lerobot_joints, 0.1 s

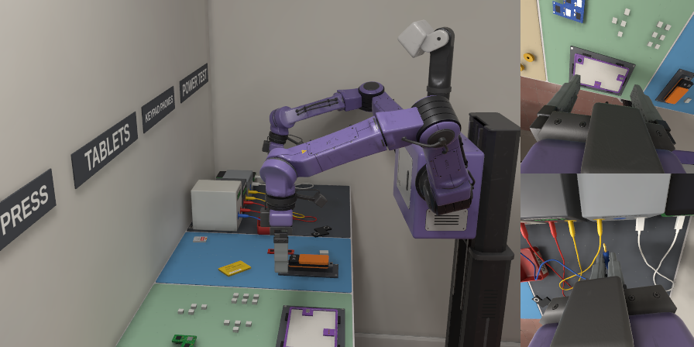R joints 146 67 27 99 -55 -77 39, 532 -425 114, 24 2 -97, 5 -100 0, 10. L joints 165 36 -2 97 -13 -81 25, 479 420 198, 0 0 -100, 0 -100 0, 94. Torso joints 655. Base. Camera 464 1658 814, 5 -95 -32, -100 -4 -2
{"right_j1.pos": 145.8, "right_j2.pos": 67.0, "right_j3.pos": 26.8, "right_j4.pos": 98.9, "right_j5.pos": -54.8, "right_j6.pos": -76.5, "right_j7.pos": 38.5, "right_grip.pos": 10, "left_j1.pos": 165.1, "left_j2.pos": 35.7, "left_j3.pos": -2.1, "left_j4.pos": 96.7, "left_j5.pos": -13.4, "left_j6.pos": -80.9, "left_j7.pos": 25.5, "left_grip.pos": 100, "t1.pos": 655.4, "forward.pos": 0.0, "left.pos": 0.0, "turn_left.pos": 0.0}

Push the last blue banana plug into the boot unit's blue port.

{"right_j1.pos": 138.7, "right_j2.pos": 67.1, "right_j3.pos": 26.2, "right_j4.pos": 95.6, "right_j5.pos": -60.2, "right_j6.pos": -69.8, "right_j7.pos": 41.8, "right_grip.pos": 0, "left_j1.pos": 164.9, "left_j2.pos": 35.8, "left_j3.pos": -2.1, "left_j4.pos": 96.7, "left_j5.pos": -13.6, "left_j6.pos": -80.8, "left_j7.pos": 25.4, "left_grip.pos": 100, "t1.pos": 656.1, "forward.pos": 0.0, "left.pos": 0.0, "turn_left.pos": 0.0}
